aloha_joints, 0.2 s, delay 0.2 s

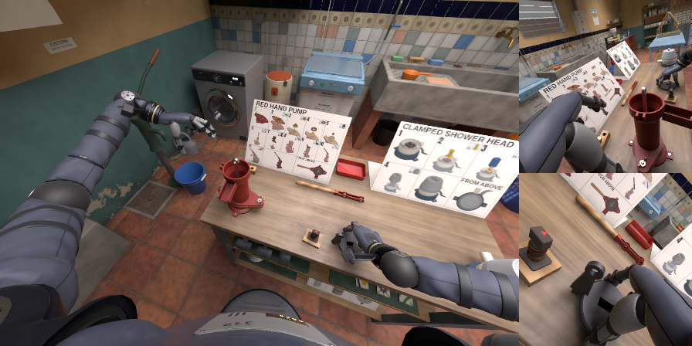R joints 41 78 -95 132 -4 -57 97, 352 -297 19, 4 0 -100, 100 -7 4, 91, tips 15 -6 124, 23 101 126, 6 100 125, -10 40 63, -21 39 57. L joints 57 45 -37 66 115 -89 -43, 568 253 259, -27 -45 -85, -46 84 -29, 96, tips 15 12 123, 24 -105 124, 6 -107 125, -10 -40 66, -21 -39 60. Torso joints 791. Base. Head 5 50. Camera 126 6 648, 64 5 -76, 8 -100 0
[1.001, 0.780, -0.653, 1.149, 2.009, -1.545, -0.745, 1.00, 0.015, 0.012, 0.123, 0.024, -0.105, 0.124, 0.006, -0.107, 0.125, -0.010, -0.040, 0.066, -0.021, -0.039, 0.060, 0.708, 1.356, -1.658, 2.301, -0.074, -0.993, 1.689, 0.95, 0.015, -0.006, 0.124, 0.023, 0.101, 0.126, 0.006, 0.100, 0.125, -0.010, 0.040, 0.063, -0.021, 0.039, 0.057, 0.791, 0.000, 0.000, 0.000, 0.080, 0.871]

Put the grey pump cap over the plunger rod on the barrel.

[1.001, 0.781, -0.653, 1.150, 2.009, -1.545, -0.744, 1.00, 0.015, 0.012, 0.123, 0.024, -0.106, 0.125, 0.006, -0.107, 0.125, -0.010, -0.040, 0.067, -0.022, -0.039, 0.060, 0.707, 1.355, -1.658, 2.299, -0.079, -0.992, 1.691, 0.78, 0.015, 0.003, 0.126, 0.023, 0.098, 0.127, 0.006, 0.091, 0.125, -0.010, 0.040, 0.060, -0.021, 0.040, 0.054, 0.791, 0.000, 0.000, 0.000, 0.082, 0.871]
